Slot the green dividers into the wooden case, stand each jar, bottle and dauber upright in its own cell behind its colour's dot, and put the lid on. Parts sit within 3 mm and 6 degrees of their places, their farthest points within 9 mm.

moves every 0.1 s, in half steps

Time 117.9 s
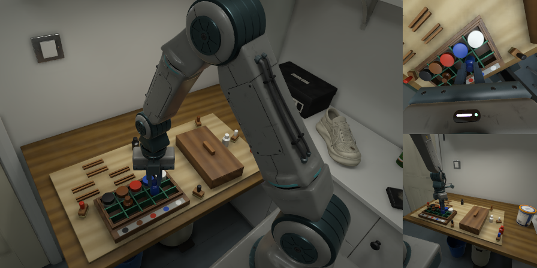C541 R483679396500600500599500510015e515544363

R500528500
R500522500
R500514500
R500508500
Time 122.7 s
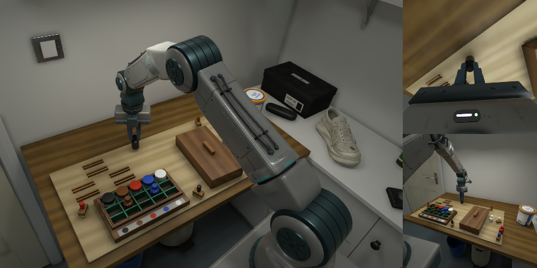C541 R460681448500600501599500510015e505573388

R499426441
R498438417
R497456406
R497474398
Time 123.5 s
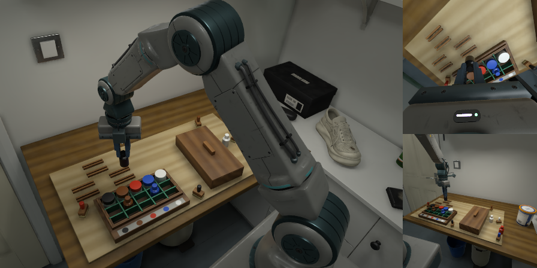C541 R458666408500600501599500510015e509549364

R497500391
R498500393
R496504397
R497524416
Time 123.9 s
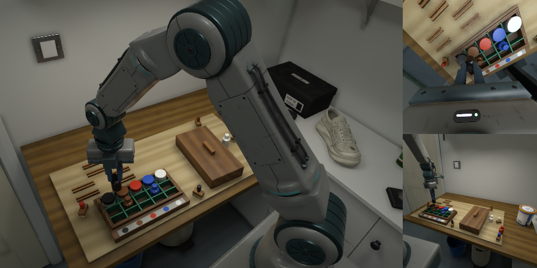C541 R457666385500600501599500510015e509543352

R499544441
R498546472
R499536491
R500520500
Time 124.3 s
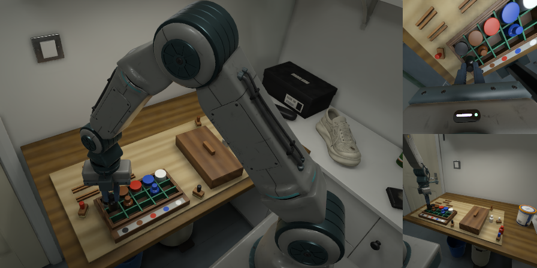C541 R456675377500600501599500510015e505546350

hold
hold
hold
R500512500
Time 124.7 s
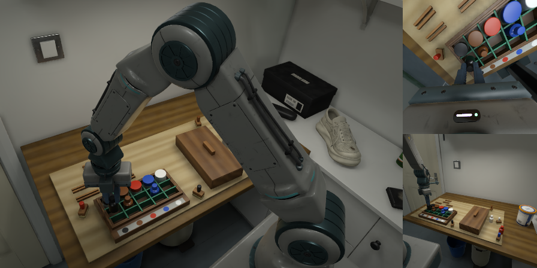C541 R456676377500600501599500510015e504547350

R500526500
R500532500
R500528500
R500520500
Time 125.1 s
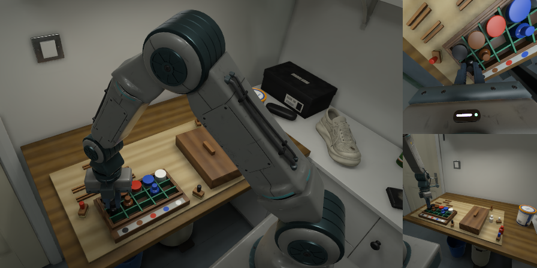C541 R456682377500600501599500510015e501550352

R500514500
R500508500
hold
hold
R500500500500500500510
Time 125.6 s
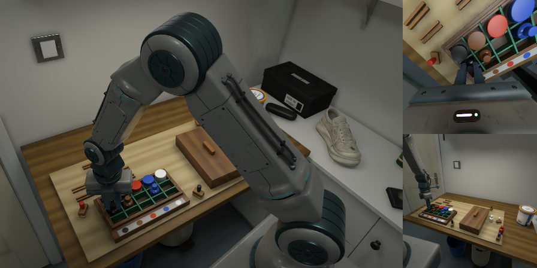C541 R456684377500600500599500510015e500551352

R500500500500500500508
hold
hold
R500488500
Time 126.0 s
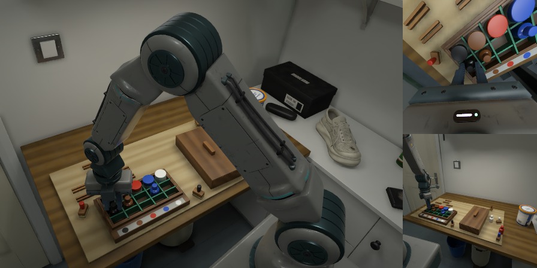C541 R456684377500600500599500510023e500551352

R501466502
R518456517
R548466547
R569482572
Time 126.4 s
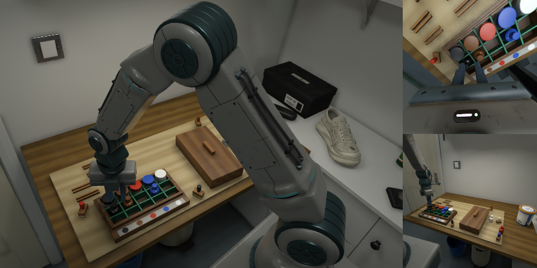C541 R461676382500600501599500510023e506546353

R577492579
R578496578
R577498579
R578500578500500500506
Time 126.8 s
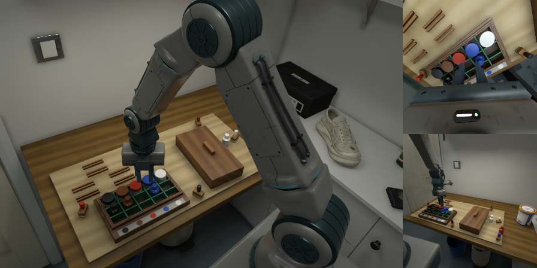C541 R478675399500600500599500510023e515544363

R578500578
R577500576
R575500577
R577500579
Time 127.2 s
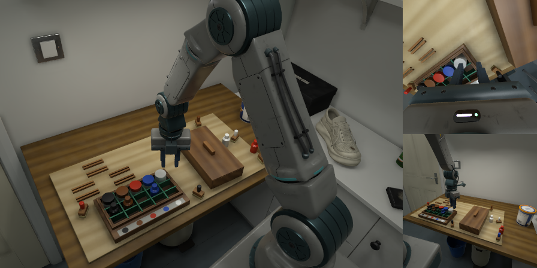C541 R495675415500600500599500510029e524544373

R577500579
R578500578
R577500579
R577500576
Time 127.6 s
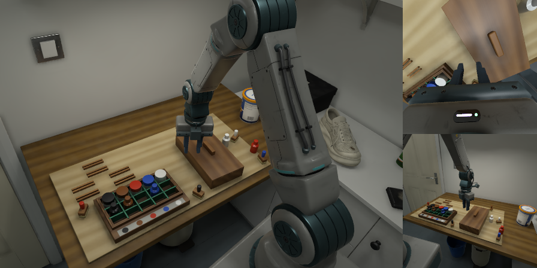C541 R512675432500600500599500510029e533546382

R575500577
R577500579
R577502579
R576506574
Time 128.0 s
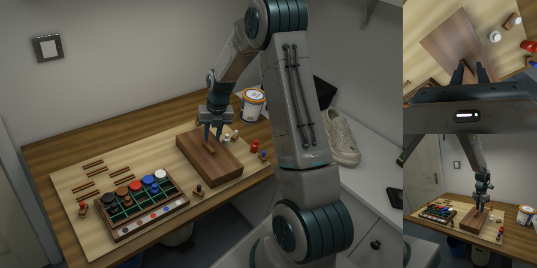C541 R529675449500600500599500510029e542550391

R571508570
R558510558
R537512538
R518510519
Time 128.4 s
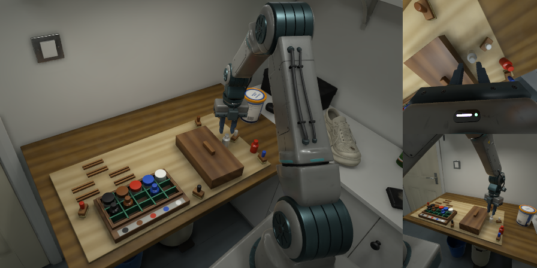C541 R542678461500600500599500510029e549557399

R507504507
hold
hold
hold
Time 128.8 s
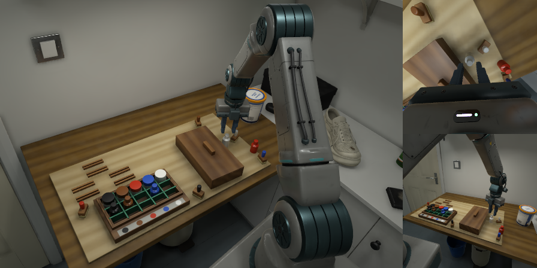C541 R542678462500600500599500510029e549557399

R498518501
R500536500
R500536500
R500524500
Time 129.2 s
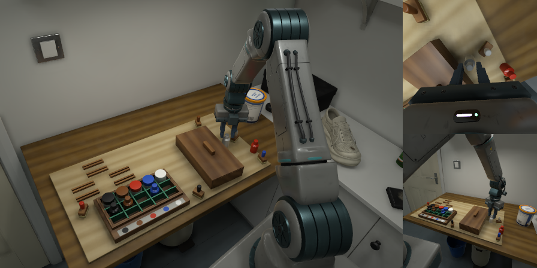C541 R542685462500600500599500510029e549560401

hold
hold
R500500500500500500483
hold
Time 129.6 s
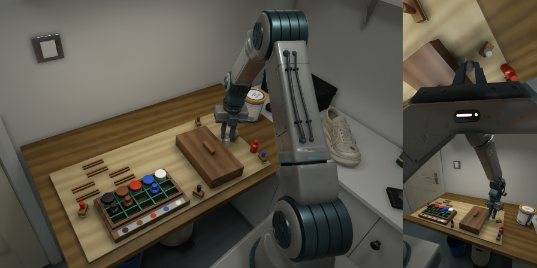C541 R542685462500600500599500510015e549561402

hold
hold
R499496498
R499478498500500500496e506486491
R496456498e507472478
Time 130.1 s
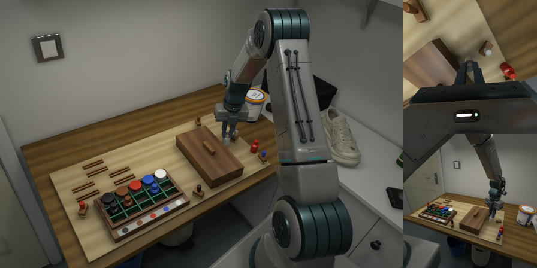C541 R542682462500600500599500510015e549560401

R489428488e502456463
R479414473e496444447
R462422453e489442440
R449442438
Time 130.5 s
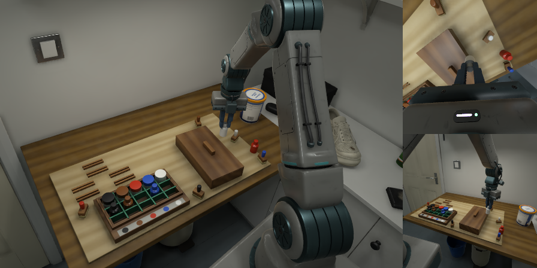C541 R536666454500600501599500510015e548549391

R438468426
R433488422
R432498420
R432500420
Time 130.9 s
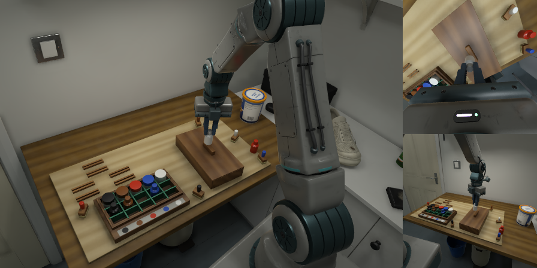C541 R521663438500600500599500510015e542541380

R433500417
R433500417
R432500420500500500500
R432500420
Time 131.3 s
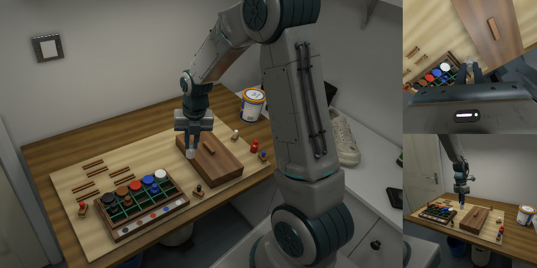C541 R506663420500600501599500510015e536538371

R432506420
R435518421
R445538436
R459554453
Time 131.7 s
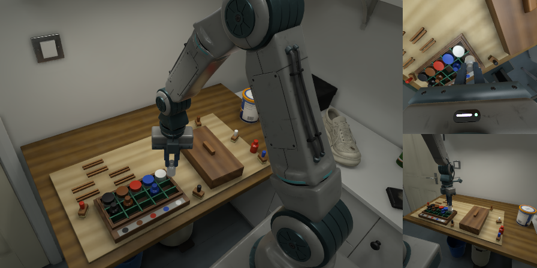C541 R493669405500600501599500510015e528538365

R478552474
R492536488
R499518498
hold
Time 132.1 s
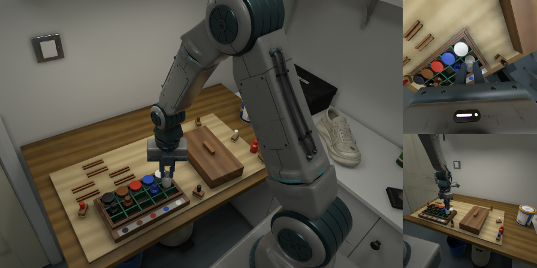C541 R491676403500600500599500510015e523542367

hold
hold
R500512500
R500526500
R500532500
